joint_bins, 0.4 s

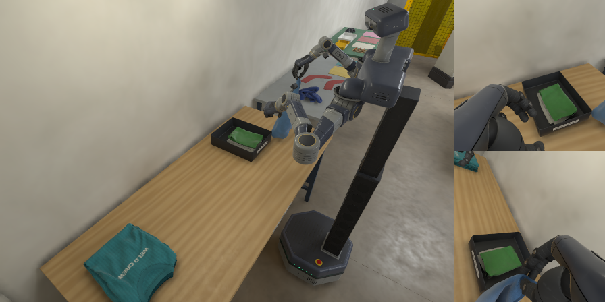R joints 72 72 -58 109 88 -84 -9, 450 -255 1327, 7 6 -100, 76 65 9, 2, tips 15 41 122, 23 57 125, 6 57 124, -10 43 56, -22 42 51. L joints 76 80 -89 128 67 -53 66, 420 135 1267, -1 -50 -87, -100 0 1, 36, tips 15 -21 124, 24 -72 125, 6 -72 125, -10 -40 66, -22 -39 60. Torso joints 835. Base. Camera -24 1245 1987, 43 -63 -64, -83 -56 0

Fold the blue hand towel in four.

128 127 128 126 128 128 125 0 128 128 128 128 128 128 128 128 128 128 128 128 128 128 128 125 128 128 127 126 127 131 95 128 128 128 128 128 128 128 128 128 128 128 128 128 128 128 128 128 206 128
